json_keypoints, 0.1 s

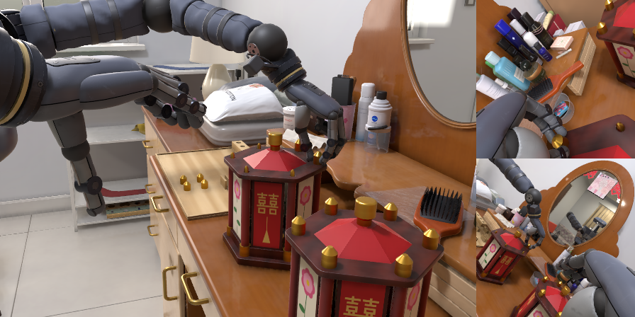R 401 -330 322, 34 37 -86, 58 64 50, 96, tips 15 -12 123, 21 106 124, 4 106 125, -13 107 122, -28 104 102. L 670 36 196, 3 -2 -100, -86 52 -4, 10, tips 16 -35 124, 24 -60 125, 6 -59 125, -10 -43 55, -22 -42 51. Base. Camera 464 -749 462, 7 94 -32, 100 -7 1
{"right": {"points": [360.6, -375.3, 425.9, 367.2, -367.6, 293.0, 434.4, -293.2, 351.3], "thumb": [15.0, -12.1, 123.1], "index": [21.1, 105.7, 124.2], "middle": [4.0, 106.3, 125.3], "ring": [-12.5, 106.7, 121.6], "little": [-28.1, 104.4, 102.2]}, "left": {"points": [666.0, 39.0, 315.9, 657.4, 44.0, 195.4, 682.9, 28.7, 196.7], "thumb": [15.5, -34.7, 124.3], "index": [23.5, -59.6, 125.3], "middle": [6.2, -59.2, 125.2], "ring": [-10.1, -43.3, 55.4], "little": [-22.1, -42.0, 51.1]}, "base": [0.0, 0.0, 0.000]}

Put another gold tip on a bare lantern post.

{"right": {"points": [360.9, -375.3, 425.8, 367.5, -367.6, 292.9, 434.7, -293.1, 351.2], "thumb": [14.9, -12.0, 123.1]}, "left": {"points": [666.2, 39.9, 316.8, 657.6, 44.7, 196.3, 682.5, 29.7, 197.5], "thumb": [15.5, -33.7, 124.3], "index": [23.5, -60.6, 125.3], "middle": [6.2, -60.2, 125.2], "ring": [-10.4, -42.8, 55.5], "little": [-21.7, -42.1, 51.2]}}
